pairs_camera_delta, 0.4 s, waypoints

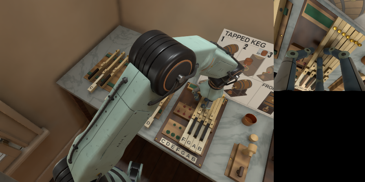R 308 47 778, 1 50 87, 85 46 -27, 27, tips 0 -24 146, 17 11 146, -16 11 145. Base. Camera 743, -2 -55 -84

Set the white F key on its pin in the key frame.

position x=-1 y=-4 z=-5 grip=-2 thumb thumb_x=+0 thumb_y=+5 thumb_z=-2 index index_x=-3 index_y=-3 index_z=-2 middle middle_x=+2 middle_y=-3 middle_z=-1 | base forward=+0 left=+0 turn_left=+0.0
